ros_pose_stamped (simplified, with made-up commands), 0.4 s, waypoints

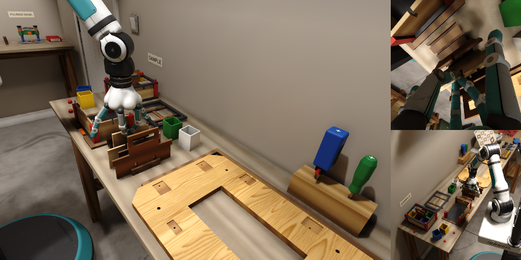R 372 -397 105, 0 0 -100, -18 -98 0, 2, tips 0 -8 146, 95 -31 143, 6 8 146, -6 8 146, -90 -29 144. Base. Camera 19 -942 484, 68 53 -51, 64 -77 7
pose: {position: {x: 0.3716, y: -0.3971, z: 0.1052}, orientation: {x: 0.996, y: -0.089, z: 0.001, w: 0.000}}
gripper: {position: 0.0020}
thumb: {thumb_x: 0.0000, thumb_y: -0.0078, thumb_z: 0.1456}
index: {index_x: 0.0948, index_y: -0.0311, index_z: 0.1433}
middle: {middle_x: 0.0057, middle_y: 0.0078, middle_z: 0.1458}
ring: {ring_x: -0.0056, ring_y: 0.0077, ring_z: 0.1460}
little: {little_x: -0.0902, little_y: -0.0294, little_z: 0.1445}
base: {forward: 0.0000, left: 0.0000, turn_left: 0.000}

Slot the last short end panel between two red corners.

pose: {position: {x: 0.3722, y: -0.3913, z: 0.1688}, orientation: {x: 0.996, y: -0.089, z: 0.001, w: 0.001}}
gripper: {position: 0.0186}
thumb: {thumb_x: 0.0000, thumb_y: 0.0199, thumb_z: 0.1234}
index: {index_x: 0.0993, index_y: -0.0327, index_z: 0.1397}
middle: {middle_x: -0.0096, middle_y: -0.0129, middle_z: 0.1265}
ring: {ring_x: 0.0098, ring_y: -0.0132, ring_z: 0.1267}
little: {little_x: -0.0904, little_y: -0.0295, little_z: 0.1445}
base: {forward: 0.0000, left: -0.0002, turn_left: 0.000}
